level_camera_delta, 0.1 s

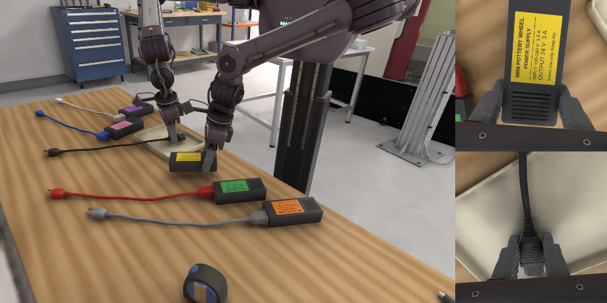R -168 447 847, 8 100 3, -38 0 93, 25. L -45 425 674, -25 97 -2, -7 0 100, 58. Base. Camera 472, 2 50 86, 100 -4 0

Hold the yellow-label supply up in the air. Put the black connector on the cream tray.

R501504501500500500521 L500505501500500500490 B500500500
